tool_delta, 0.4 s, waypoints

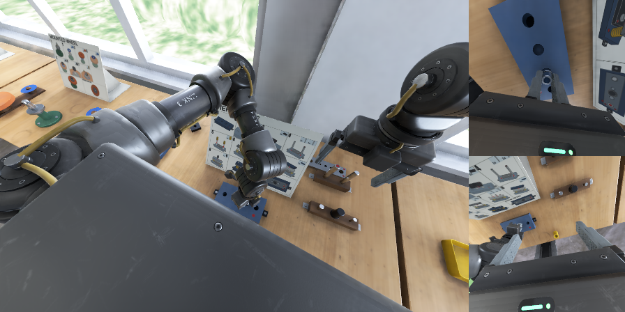R 252 311 158, 0 100 0, 88 0 -48, 110. L 46 617 173, 0 100 0, 81 0 59, 19. Base. Camera 674, 0 85 53, 100 0 0

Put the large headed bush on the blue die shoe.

R500500500 L499500503500500500481 B500500500
